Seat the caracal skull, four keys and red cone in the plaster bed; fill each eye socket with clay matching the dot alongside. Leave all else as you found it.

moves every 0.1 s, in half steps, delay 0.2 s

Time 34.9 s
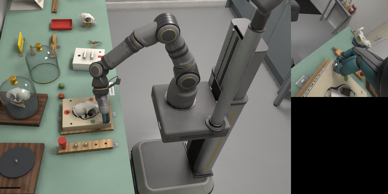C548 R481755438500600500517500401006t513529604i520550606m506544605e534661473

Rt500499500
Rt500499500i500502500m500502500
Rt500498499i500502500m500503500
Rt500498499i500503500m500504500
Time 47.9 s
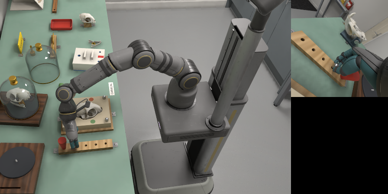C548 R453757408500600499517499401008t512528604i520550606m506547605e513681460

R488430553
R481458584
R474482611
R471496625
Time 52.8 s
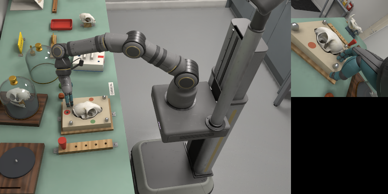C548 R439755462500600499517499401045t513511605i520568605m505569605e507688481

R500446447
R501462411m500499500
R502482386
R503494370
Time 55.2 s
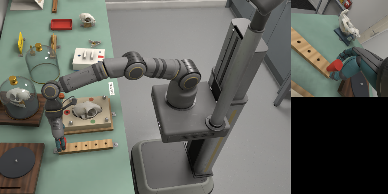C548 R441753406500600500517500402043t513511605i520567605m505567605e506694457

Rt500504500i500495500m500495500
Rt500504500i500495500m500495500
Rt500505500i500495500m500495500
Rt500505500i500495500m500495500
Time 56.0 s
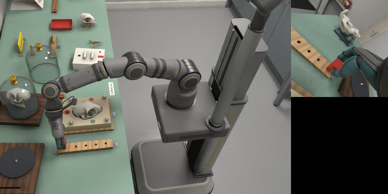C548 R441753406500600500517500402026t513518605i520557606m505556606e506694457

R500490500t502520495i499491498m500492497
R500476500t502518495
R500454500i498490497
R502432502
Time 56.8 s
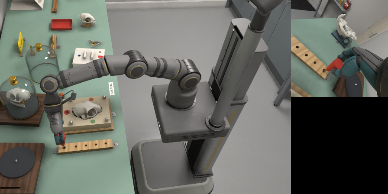C548 R441743406500600500517500402023t513521604i520557605m505555605e507692458

R493488619
R493498627
R494500625
R493500619
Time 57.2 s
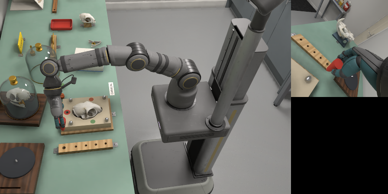C548 R440736421500600500517500402023t513521604i520557605m505555605e508686463

R495502599
R497508569
R498512538
hold
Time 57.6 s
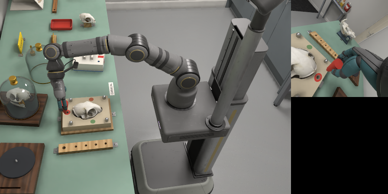C548 R438736441500600500517500402023t513521604i521557605m505555605e509684472

hold
R500500502
hold
hold
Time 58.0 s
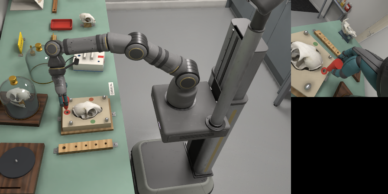C548 R438738446500600500517500402023t513521604i521557605m505555605e508684474

hold
Rm501496499
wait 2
R499510504495502497500
R497522505491502492500
R496530507491500492500
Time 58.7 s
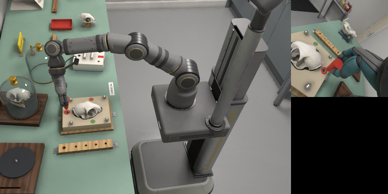C548 R438738446500600500517500402023t513521604i521557605m506555605e508684474

R497530504493500495500
R500524502496500497500
R500520500
R500518502
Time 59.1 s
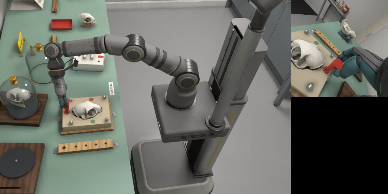C548 R438742447504600496517495402023t513521604i521557605m506555605e506688475

R500516500
R500510502
hold
hold
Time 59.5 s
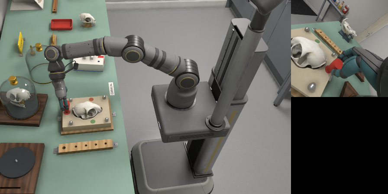C548 R438746447505600495517494402023t513521604i521557605m506555605e505689476

hold
R502500500t501506499i499496499m500498499
Rt499500500i500499500m500499500
Rt500499500i500501500m500501500
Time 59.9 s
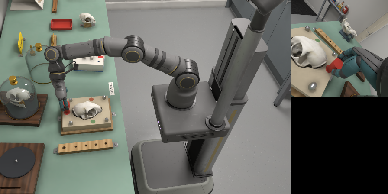C548 R438747447504600495517494402023t513521604i521557605m506555605e505690476

Rt500499500i500502500m500502500
Rt500498500i500503500m500503500
Rt500497500i500503500m500503500
Rt500492500i500508500m500510500
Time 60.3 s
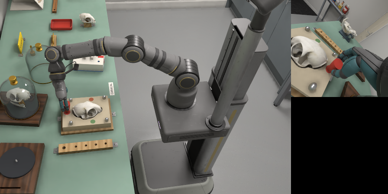C548 R438747447504600495517495402027t512519604i521559605m506557605e506689476

hold
Rt500495500i499506500
hold
hold
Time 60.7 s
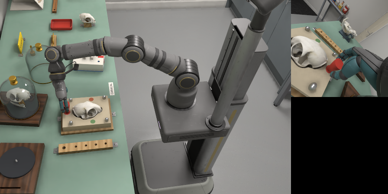C548 R438747447505600495517495402041t512512604i521566606m506566605e506689476

hold
R500486502
R500466502
R496448507500504500500
R495446517500510500500
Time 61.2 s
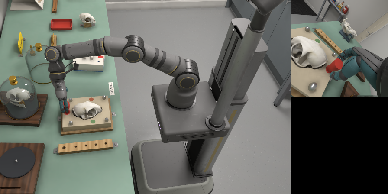C548 R438746447504600495517495402044t512511604i520568606m506567605e506689476

R487458536502524500500
R478478561502540500500
R471498574504554501500
R470510578504562501500
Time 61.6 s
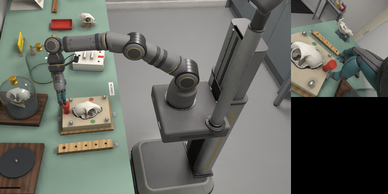C548 R436737450504600495508495400044t512511604i520568606m506567605e507687477

R474518570504564501500
R477524563504564501500
R479528557504564501500e525468497
R480530551504564501500
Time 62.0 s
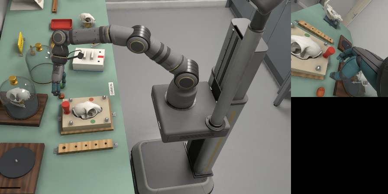C548 R431739463502600496472497404044t512511604i520568606m506567605e511681481

R480534547506564501500
R483542546506562501500
R486548538504552501500
R491548525502534502500
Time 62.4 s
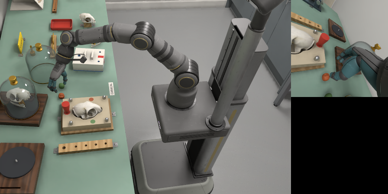C548 R428745472501600498438499422044t512511604i520568606m506567605e514676480

R496538511502518502500
hold
R500508502
hold
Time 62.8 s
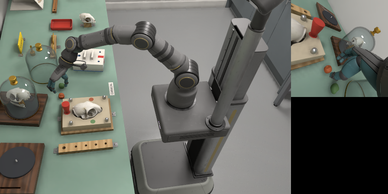C548 R426753476500600499423500436044t512511604i520568606m506567605e515676480

hold
hold
R498512498t501503500i500499500m500499500
R496528497500498498500t501509500i500496500m500497500
R497542495t500503500i500499500m500499500
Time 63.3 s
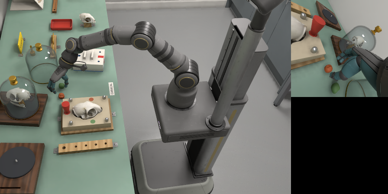C548 R426753476500600500423500436044t512511604i520568606m506567605e515676480

R496546497t500499500i500499500m500499500
R498542498t500497500
R500534500
hold
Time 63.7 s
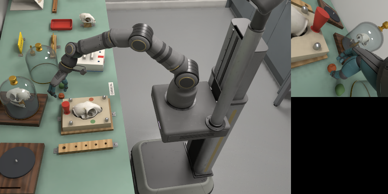C548 R425760476501600500423500436039t513514604i520566606m506566605e512679480

hold
hold
R500500500
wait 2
Rt500505500i500494500m500495500
hold
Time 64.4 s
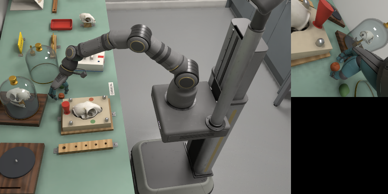C548 R425764476501600500423500436040t513513604i520566606m506565605e511680481

Rt500505500i500494500
Rt500504500i500494500m500495500
Rt500504500i500494500
Rt500504500i500494500m500495500
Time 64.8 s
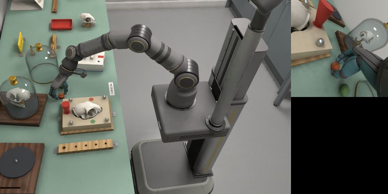C548 R425764476501600500423500436030t513518604i520560606m506561605e511680481

Rt500504500i500494500m500495500
Rt500505500i500493499m500495500
Rt500506500i500492499m500495500
Rt500502499i500491499m500495500
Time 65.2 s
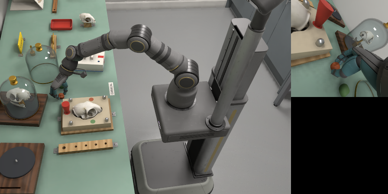C548 R425764476500600500423500436023t513520605i520555606m506555605e511680481

Ri499497499m500495500
Rm500494500
Rm500494499
Rt501503500m500493499
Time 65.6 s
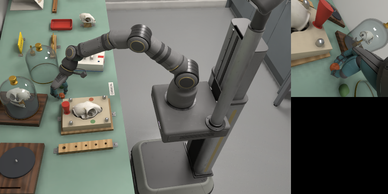C548 R425763476500600500423500436022t512517605i521552606m506552606e511680481

Rt501506499i499497499m499497498
Rt501509499i499495499m499496498
R500490500
R500472500
R502446500498502500500t500509498
R506422501496506499500t500510498m500496498
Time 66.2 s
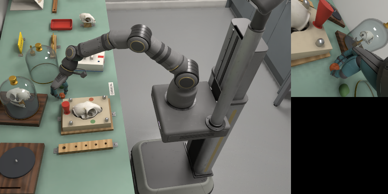C548 R426763476501600500423500436021t513517605i520551606m505550606e511680481

R520420500490518498500
R537438497481534494500
R552462494473546493500
R560482494469552492500
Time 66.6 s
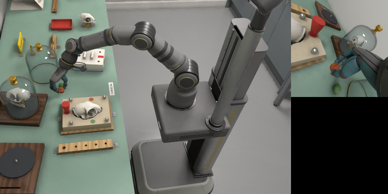C548 R427752476501600498421499439020t512518605i520551606m505550606e515675480

R562492494467554491500
R564496494467556489500
R564494494467556489500
R567492493467556489500
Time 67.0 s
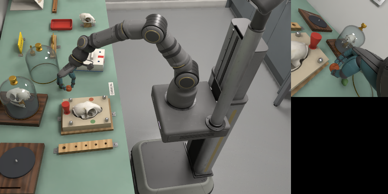C548 R436747474502598480407495465019t512518605i520551606m505550606e526666480

R567488493467556489500
R569486491467556489500
R569484491467554489500
R571484492467554491500
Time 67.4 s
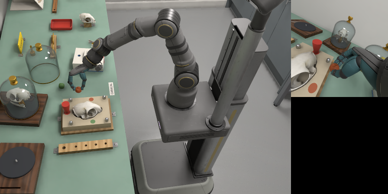C548 R448746472497592461400497499019t512518605i520551606m505550606e537659479

R566490487467554491500
R559500479467554489500
R542514472473546491500
R520526471481534494500
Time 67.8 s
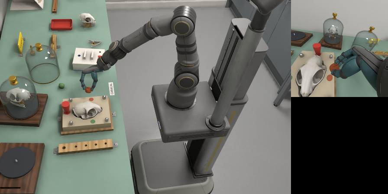C548 R460743470486583446405505532019t512518605i520551606m505550606e551655478

R505526476489520496500
R496518487
R497508495
hold
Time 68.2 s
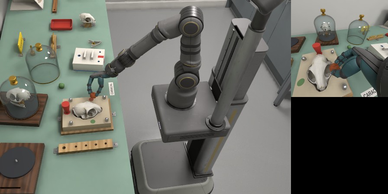C548 R465746465476576439416515552019t512519605i520551606m505550606e555654477

hold
hold
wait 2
R497506495
R494514489
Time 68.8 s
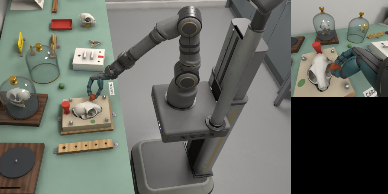C548 R464747464476576439416516553019t512519605i520551606m505550606e554654477

R491520486
R491520486
R492518488
R494514489
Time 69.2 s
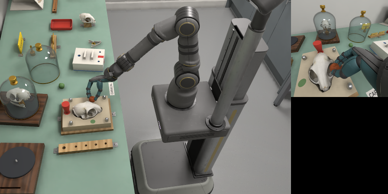C548 R464749462476576439416516552019t512519605i520551606m505550606e552654476

hold
hold
hold
hold
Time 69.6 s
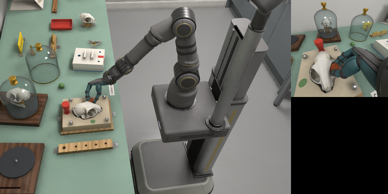C548 R463752461476576439416516552019t512519605i520550606m505550606e549655476

Rt501507499i500497499m500497499
Rt501503500i500503500m500503500
Rt501499500i500510500m500510500
Rt501497500i500511500m500512500
Ri500510500m500510500
Ri500505500
Rt500499500
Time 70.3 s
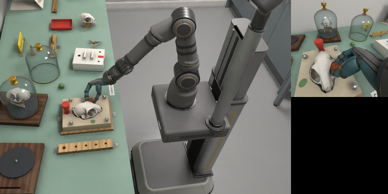C548 R463752461476576439416516552027t513518605i520558606m506558606e549655476

hold
R497496505
R491490516
R483488523
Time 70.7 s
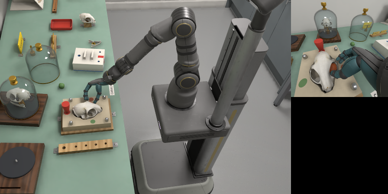C548 R463752461476576439416516552035t513516605i520563606m506563606e549655476

R475494522
R475502513
R480510500
R489508494
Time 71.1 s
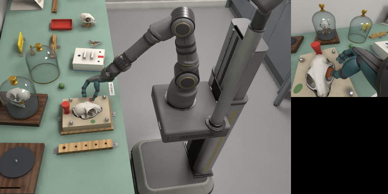C548 R460750464476576439416516552035t513516605i520563606m506563606e548655477

R495504495
R501490504
R505472515
R510462520
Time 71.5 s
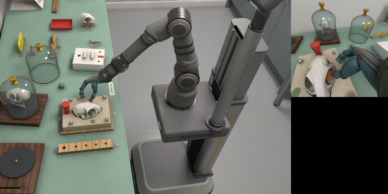C548 R458751463476576439416516552035t513516605i520563606m506563606e545656476

R511458518
R508468512
R503480505
hold
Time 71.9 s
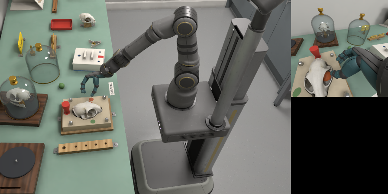C548 R460745466476576439416516553035t513516605i520563606m506563606e551655477

hold
hold
R484500509510482502500t500498500i500502500m500502500
R467500520521464506500t500497500m500503500
